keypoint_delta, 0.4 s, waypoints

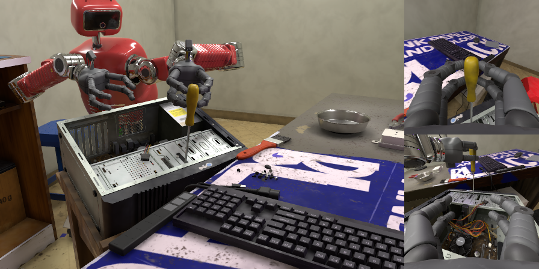R -240 237 1018, 76 31 -57, -63 13 -76, 70, tips 18 -43 146, 18 43 147, -18 43 147, -18 -43 147. L -27 196 828, 14 27 -95, -98 -6 -16, 20, tips 18 17 145, 18 -18 145, -18 -16 146, -18 17 146. Camera 1104, -1 33 94, 100 2 0

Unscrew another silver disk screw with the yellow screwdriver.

R500500499502501505497502498t500499501i500500500m500500500r500500500 L467500489578507516545502523t500474487i501537479m501538478r501463479
